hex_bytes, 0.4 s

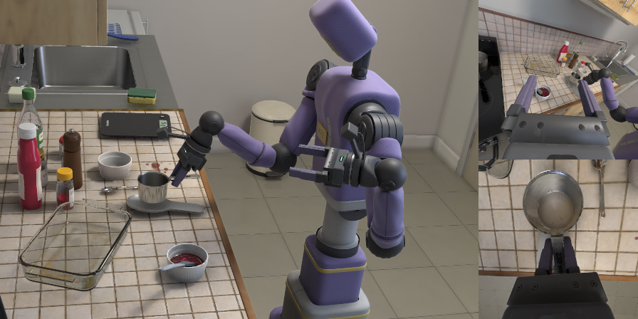R -82 903 1590, -46 87 -15, -32 0 95, 17. L 182 640 1243, -95 7 29, 27 -19 94, 68. Camera 1897, 4 46 89, 100 -9 0

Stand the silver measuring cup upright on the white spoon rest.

7967F08AF800800800FCC800800800800800800000
